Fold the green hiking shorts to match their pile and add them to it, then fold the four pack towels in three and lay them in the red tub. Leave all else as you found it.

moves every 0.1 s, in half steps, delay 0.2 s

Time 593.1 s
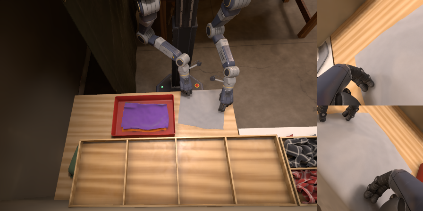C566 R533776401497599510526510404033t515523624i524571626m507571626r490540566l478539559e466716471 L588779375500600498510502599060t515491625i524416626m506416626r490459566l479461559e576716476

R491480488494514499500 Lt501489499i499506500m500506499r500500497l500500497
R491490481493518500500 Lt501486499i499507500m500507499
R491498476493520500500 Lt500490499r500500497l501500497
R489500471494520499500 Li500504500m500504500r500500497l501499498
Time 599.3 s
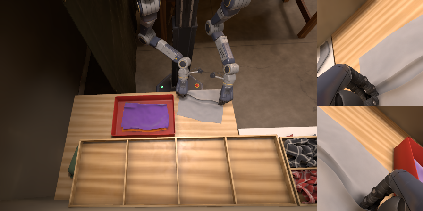C566 R528779392500600497491497400000t514535624i524547625m506548625r490540558l479540553e468717468 L588779379500600497510503599000t520452621i524442627m505460619r490457556l478458551e575714480

hold
Rr500501499l500501499
Rr500502499
L498506503t501468480
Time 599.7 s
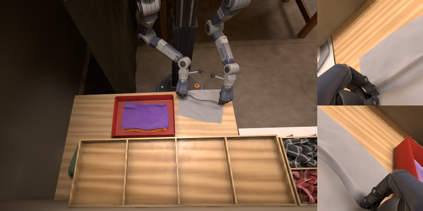C566 R528779392500600497491497400000t514535624i524547625m506548625r490542556l478541551e468717468 L588779379500600497510503599000t521452621i525443627m505460619r490457556l478458551e575714480

R498498503 L498498503
R498486503 L499486502
R499468502 L499468497i493528487
R500458500 L499458497
R500474500 L500472500
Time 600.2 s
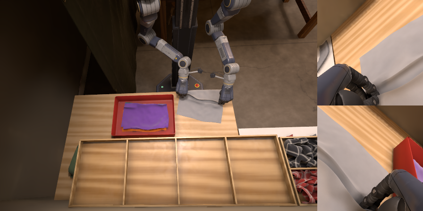C566 R527777392500600498491498400000t514535624i524547625m506548625r490543556l478541551e468717469 L588777380500600498510503599000t521452621i525442627m505461619r490457556l478458551e575714480

Lm499507495
hold
hold
hold
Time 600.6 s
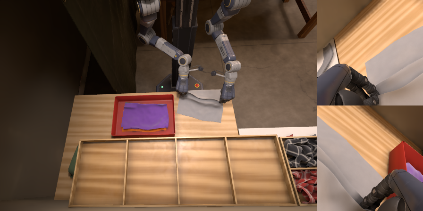C566 R528772392500600497491497400000t514535624i524547625m506548625r490543556l478541551e468717469 L588772379500600497510503599000t521452621i525442627m505461619r490457556l478458551e575714480

Lm499505497
R499498502
Lm500503498
hold
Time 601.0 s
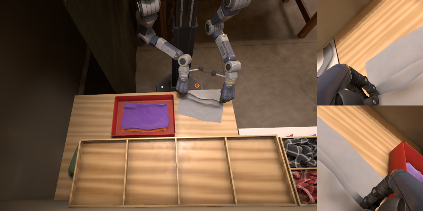C566 R528772392500600497491497400000t514535624i524547625m506548625r490543556l478541551e468717469 L588772379500600497510503599000t521451621i525442627m505464617r490457556l478458551e575714480

hold
hold
hold
hold
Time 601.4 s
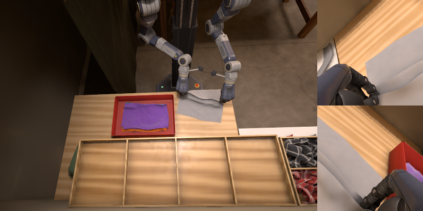C566 R528772392500600497491497400000t514535624i524547625m506548625r490543556l478541551e468717469 L588772379500600497510503599000t521451621i525442627m505464616r490457556l478458551e575714480

hold
R500498500 L499498502
R500490496 L500488500497498501500
R500478488496498500500 L499478497496500500500
R500466479493498500500 L500466493493500500500
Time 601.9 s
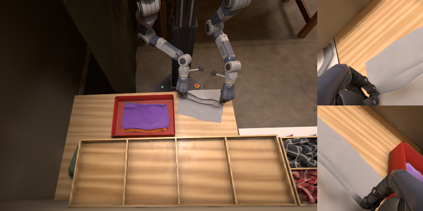C566 R528771392500600497491497400000t514535624i524547625m506548625r490543556l478541551e468717469 L588771379500600497509503599000t521451621i525442627m505464616r490457556l478458551e574714481

R501456475493496500500 L501456487493500500500
R500450472493496500500 L500450484493500500500
R498446471492496502500 L499446481490500501500
R499444469490496501500 L499444481490500501500
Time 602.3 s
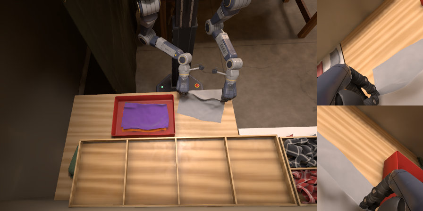C566 R528762386500600492493492401000t514535624i524547625m506548625r490543556l478541551e469717467 L588762376500600491510509599000t521451621i525441627m505464616r490457556l478458551e574714481

R501444470491496499500 L499444481490500501500
R500446472491496499500 L499444481490500501500
R498446471488496500500 L499444481490500501500
R497444470488496500500 L498446483489500503500
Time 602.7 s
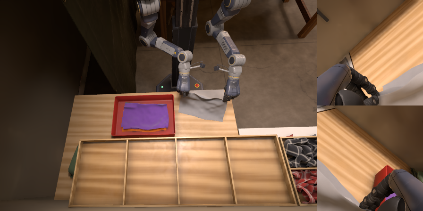C566 R528750379500599485497485401000t514535624i524547625m506548625r490543556l478541551e470718464 L588750371499599484509516598000t521451621i525441627m505464616r490457556l478458551e575715479

R498444471488496500500 L498446483487500502500
R498444471488498500500 L499444481488500500500
R497444473488498500500 L498442483490500501500
R499444474488496500500 L496442486490500501500
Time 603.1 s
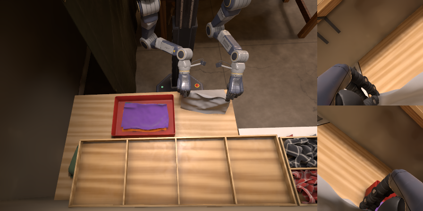C566 R528738372500597476499476403000t514535624i524547625m506548625r490543556l478541551e472719459 L588738366498597476509525596000t521451621i525441627m505464616r490457556l478458551e576716476

R498442476490496501500 L498442487488500500500
R499440478491496499500 L499442490488500500500
R498440480489496498500 L498440492490500501500
R497440485488498500500 L497440494492500502500
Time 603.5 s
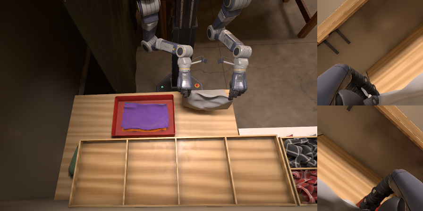C566 R527725365501595469502469405000t514535624i524547624m506548625r490543556l478541551e474720453 L588725363498595468509532594000t521451621i525441627m505464616r490457556l478458551e577717471

R497440485491498499500 L496438495492500502500
R497438485491498499500 L498438496490500501500
R497438485491498499500 L498440496490500501500
R496438486491498499500 L498438496492500502500
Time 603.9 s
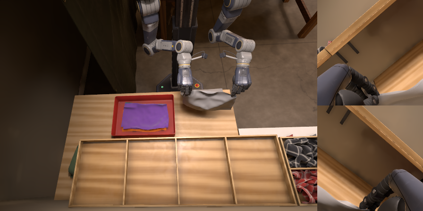C566 R527711361501593462504462408000t514535624i524547624m506548625r490543556l478541551e477720446 L587711361497592461509539592000t521451621i525441627m505465616r490457556l478458551e579719465

R495438488491498499500 L497436498493500500500
R495438488491498499500 L496438495491500499500
R495438488491498499500 L494438490490502501500
R494436490491498499500 L494438490492502502500
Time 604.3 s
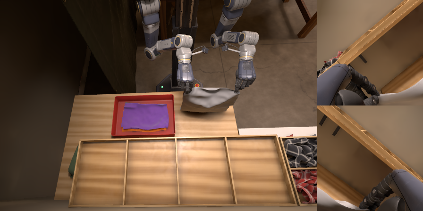C566 R526697357503590456505456410000t514536624i524546624m506548625r490543556l478541551e480719437 L587697359496589456508545589000t521451621i525441627m505465616r490457556l478458551e582720456

R495438492491498499500 L495438492493500500500
R496442495491498499500 L496440495491500499500
R495446497491498499500 L496446495493500500500
R497456498 L497456498495500501500
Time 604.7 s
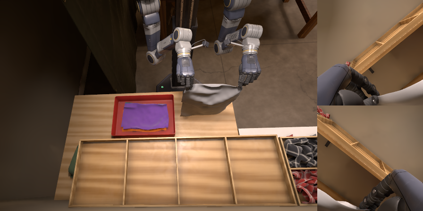C566 R525684355504587450506450414000t514536624i524546624m506548625r490543556l478541551e484716427 L586684357496586450509550586000t521451621i525441627m505465616r490457556l478458551e586719442

R497468501496500500500 L497468501495500501500e518492466
R497482501 L497482501e512496484
hold
hold
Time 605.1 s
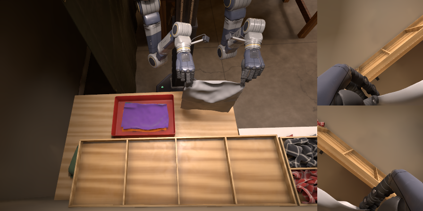C566 R525677354504585447507447415000t514536624i524546624m506548625r490543556l478541551e486714421 L586677356495585447508553584000t521451621i525441627m505465616r490457556l478458551e589718434

hold
hold
hold
R498498503
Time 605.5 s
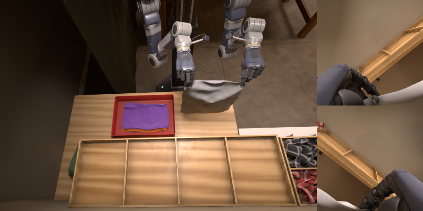C566 R525677354504585447507447415000t514536624i524546624m506548625r490543556l478541551e486714421 L585676356495585447508553584000t521451621i525441627m505465616r490457556l478458551e589718434

hold
hold
R498500503
hold
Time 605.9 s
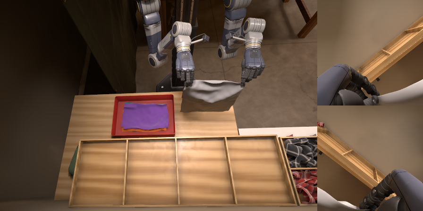C566 R525676354504585447507447415000t514536624i524546624m506548625r490543556l478541551e486714421 L586677356495585447508553584000t521451621i525441627m505465616r490457556l478458551e589718434

hold
hold
hold
hold
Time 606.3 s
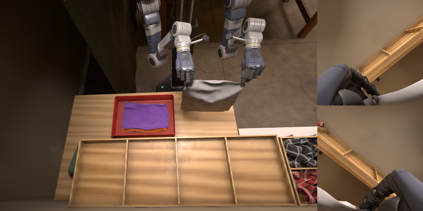C566 R525677354504585447507447415000t514536624i524546624m506548625r490543556l478541551e486714421 L585677356495585447508553584000t521451621i525441627m505465616r490457556l478458551e589718434

hold
hold
hold
hold
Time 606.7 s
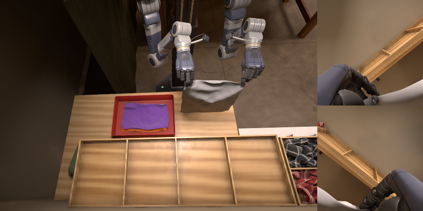C566 R525677354504585447507447415000t514536624i524546624m506548625r490543556l478541551e486714421 L585677356495585447508553584000t521451621i525441627m505465616r490457556l478458551e589718434

hold
hold
hold
hold
